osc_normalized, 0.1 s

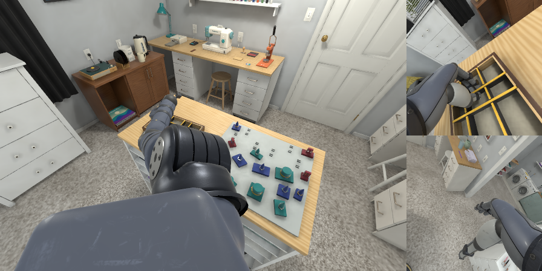R 496 -114 1293, 0 0 -100, 100 0 0, 96, tips 15 -12 123, 21 106 124, 4 106 125, -13 107 122, -28 104 102. L -49 849 892, -3 2 -100, 78 -63 -4, 0, tips 15 -38 124, 24 -53 125, 6 -53 126, -10 -41 59, -21 -41 54. Base. Head 79 46. Camera 65 79 1540, 13 68 -72, 98 -19 0

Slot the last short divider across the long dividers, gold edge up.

[0.000, 0.000, 0.000, 0.000, 0.000, 0.000, -1.00, 0.000, 0.000, 0.000, 0.000, 0.000, 0.000, 0.000, 0.000, 0.000, 0.000, 0.000, 0.000, 0.000, 0.000, 0.000, 0.000, 0.000, 0.000, 0.000, 0.000, 0.000, 1.00, 0.000, 0.019, 0.000, 0.000, -0.013, 0.000, 0.000, -0.013, 0.000, 0.000, 0.000, 0.000, 0.000, 0.000, 0.000, 0.000, 0.000, 0.000, 0.000, 0.000]
